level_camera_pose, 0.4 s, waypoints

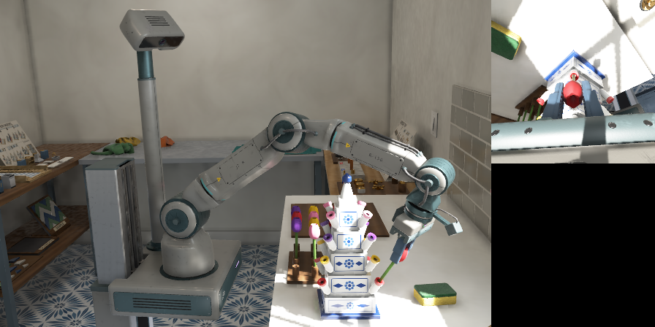R 344 504 1138, -23 93 29, -72 3 -69, 24. Base. Camera 1608, -1 23 97, 100 4 0
R586626534477593529428503431024 B500500500

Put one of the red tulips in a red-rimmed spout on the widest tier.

R586626535477593528427503431043
